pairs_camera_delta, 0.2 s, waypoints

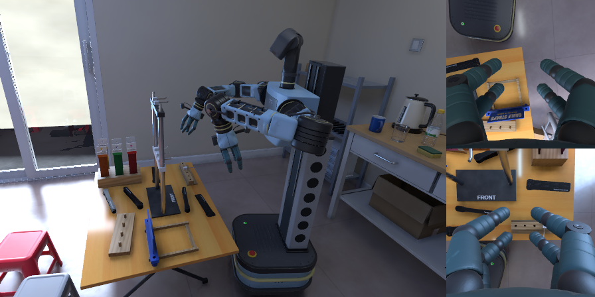R -204 -101 1459, -49 85 21, -35 -41 84, 25, tips 19 -20 131, 19 20 131, -19 20 131, -19 -20 131. L 35 53 957, 24 86 45, 19 41 -89, 46, tips 19 31 131, 19 -31 131, -19 -31 131, -19 31 131. Base. Camera 1303, 6 -91 -40

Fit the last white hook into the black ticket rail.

R: position x=-6 y=+54 z=+60 rotation rx=-0.5 ry=+0.5 rz=+0.2 grip=+1 thumb thumb_x=+0 thumb_y=-1 thumb_z=+0 index index_x=+0 index_y=+0 index_z=+0 middle middle_x=+0 middle_y=+0 middle_z=+0 ring ring_x=+0 ring_y=+0 ring_z=+0 | L: position x=+0 y=+0 z=+0 rotation rx=-0.1 ry=+0.0 rz=+0.0 grip=+1 thumb thumb_x=+0 thumb_y=+0 thumb_z=+0 index index_x=+0 index_y=+0 index_z=+0 middle middle_x=+0 middle_y=-1 middle_z=+0 ring ring_x=+0 ring_y=+0 ring_z=+0 | base forward=+0 left=+0 turn_left=+0.0
